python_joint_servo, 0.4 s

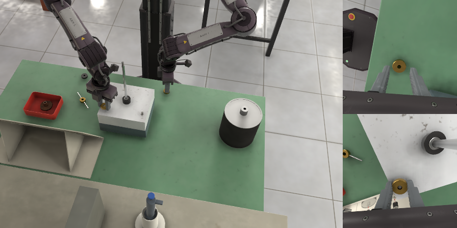R joints 76 13 -92 60 -79 -11 152, 553 -76 898, 0 -2 -100, 27 96 -2, 27. L joints 58 42 -100 108 -66 -32 74, 319 138 806, -1 -1 -100, 98 21 -1, 38. Torso joints 817. Base. Camera 1376 309 2025, -59 -8 -80, -18 98 4
right.servo_j([1.318, 0.234, -1.602, 1.051, -1.378, -0.185, 2.649])
right.gripper.move(0.027)
left.servo_j([1.011, 0.727, -1.747, 1.893, -1.144, -0.555, 1.287])
left.gripper.move(0.038)
torso.move(0.817)
base.move(0.000, 0.000, 0.000)

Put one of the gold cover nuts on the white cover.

right.servo_j([1.311, 0.235, -1.593, 1.048, -1.378, -0.194, 2.733])
right.gripper.move(0.038)
left.servo_j([1.011, 0.728, -1.747, 1.897, -1.144, -0.557, 1.288])
